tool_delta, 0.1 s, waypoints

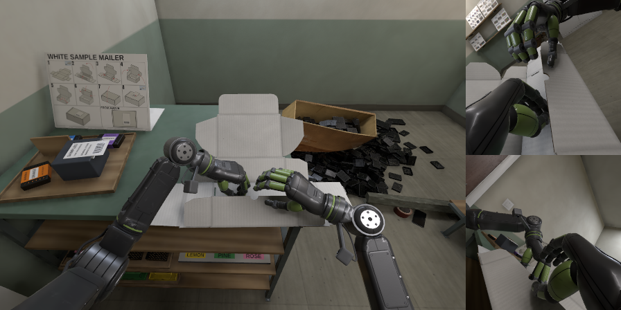R 80 426 321, -77 53 36, -48 -85 22, 43, tips 13 19 124, 21 78 125, 4 78 125, -13 79 122, -27 80 109. L 10 494 368, 17 99 -3, -97 16 -16, 0, tips 15 -46 121, 21 -56 125, 4 -55 123, -12 -59 122, -28 -61 109. Base. Head 1 42. Camera 1358, 0 67 74, 100 0 0

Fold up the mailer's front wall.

R499498501499500501509t499491500i500501500m500500500r500500500l500500499 L502505516497500501501t501506502i500499500m500500501r500500500l500501500 B500500500 E501498
